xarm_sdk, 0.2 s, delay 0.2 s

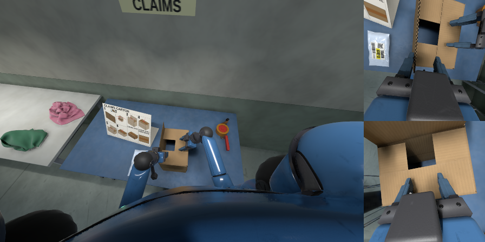R 419 -80 211, 17 59 -79, 96 -28 0, 66. L 355 52 280, 39 -25 -88, -34 -93 12, 53. Base. Head -12 56. Camera 97 -14 980, 55 -12 -83, -21 -98 0
right.set_servo_cartesian([418.7, -79.8, 211.2, 179.9, -37.9, 74.0])
right.set_gripper_position(594)
left.set_servo_cartesian([355.0, 52.4, 279.7, 172.3, -26.9, -16.3])
left.set_gripper_position(479)
base.move(0.0, 0.0, 0.0)
head.move(-12.0, 56.1)

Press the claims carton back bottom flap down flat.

right.set_servo_cartesian([418.8, -80.8, 203.3, 180.0, -37.3, 73.9])
left.set_servo_cartesian([346.6, 13.2, 256.8, 175.2, -26.6, -16.0])
left.set_gripper_position(473)
base.move(0.0, -0.1, 0.0)
